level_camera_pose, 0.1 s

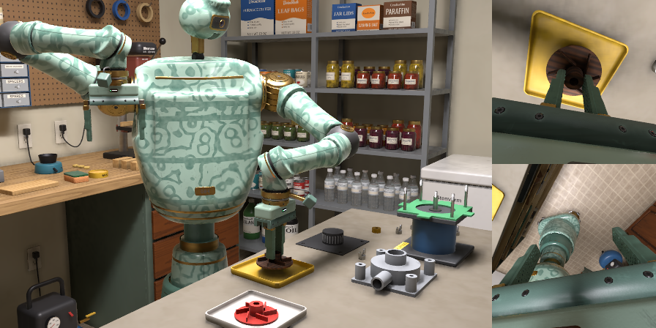R -309 161 1294, 0 100 0, -98 0 -22, 110. L 67 436 1250, -1 100 1, -58 0 -81, 27. Base. Camera 493, 0 18 98, 100 0 0
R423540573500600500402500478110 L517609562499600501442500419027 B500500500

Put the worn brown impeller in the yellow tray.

L517609563499600501442500419015
